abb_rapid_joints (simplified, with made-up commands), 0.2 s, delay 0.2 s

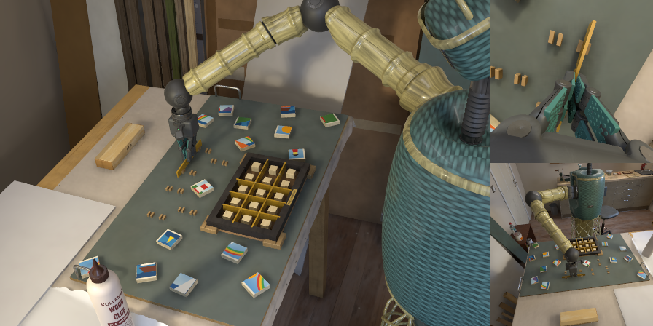R joints 110 34 47 81 -66 -63 -55, 875 -261 964, 0 0 -100, 100 2 0, 3. Torso joints 716. Base. Camera 86 961 2073, 34 -70 -63, -92 -38 -8
MoveAbsJ [110.4,33.5,47.2,81.2,-66.1,-63.3,-55.4], v10, fine, tool0;
g_MoveTo 3.3;
Set_torso [716.1];
Set_base [0.0,0.0,0.0];

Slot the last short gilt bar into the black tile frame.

MoveAbsJ [110.3,33.9,48.0,81.2,-66.6,-64.0,-55.2], v30, fine, tool0;
g_MoveTo 0.0;
Set_base [0.1,0.0,0.0];
